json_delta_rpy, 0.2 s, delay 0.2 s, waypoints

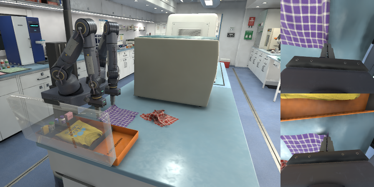R 298 -174 49, 0 5 -100, -100 1 0, 2. L 286 29 48, 0 -7 -100, -100 1 0, 2. Base. Camera 932 -1031 579, -35 87 -34, 93 38 2

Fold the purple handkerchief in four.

{"right": {"position": {"x": 22.3, "y": -1.7, "z": 30.0}, "rotation": {"roll": 0.4, "pitch": 0.2, "yaw": -0.8}, "grip": 0.00}, "left": {"position": {"x": 22.3, "y": -1.7, "z": 30.0}, "grip": 0.00}}
